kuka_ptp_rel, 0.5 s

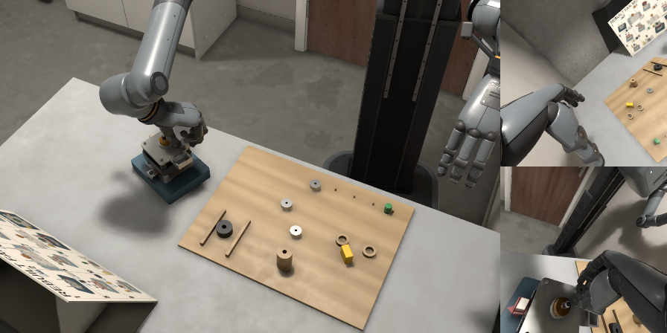R joints 20 70 -30 76 106 -98 -125, 417 -480 118, 0 0 -100, -58 82 0, 16, tips 17 28 123, 25 62 125, 6 59 125, -13 40 65. L joints 23 8 -25 123 10 -103 17, 522 61 316, 0 0 -100, -93 36 0, 96, tips 17 13 122, 29 -106 123, 6 -107 125, -18 -107 121. Torso joints 776. Base. Camera 1204 -129 1038, -62 -16 -77, -22 98 -3

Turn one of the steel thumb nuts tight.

R: PTP_REL {A1 -1.73, A2 0.58, A3 1.68, A4 0.18, A5 1.90, A6 2.39, A7 4.19}
R: GRIP(0.2)
R: SET_thumb({thumb_x 0.3, thumb_y 2.6, thumb_z -0.6})
R: SET_index({index_x -0.1, index_y -1.6, index_z -0.6})
R: SET_middle({middle_x 0.0, middle_y -2.1, middle_z -1.0})
R: SET_ring({ring_x -0.1, ring_y 0.0, ring_z -3.8})
